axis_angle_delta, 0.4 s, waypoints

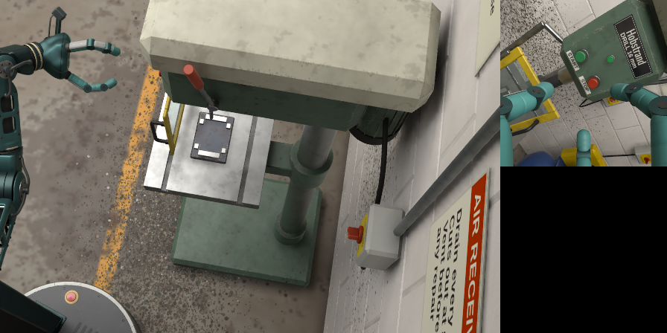R 13 628 1335, 87 45 -20, 48 -70 52, 74, tips 0 -48 153, 38 22 153, -38 22 153. Camera 595 87 2753, -13 31 -94, 89 46 3

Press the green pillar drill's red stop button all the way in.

position: 0.6 0.2 -0.1; rotation: 0.67 -0.65 0.35 6.5; gripper: 5.8; thumb: 0.0 0.8 0.0; index: -0.8 -0.5 0.0; middle: 0.8 -0.5 0.0
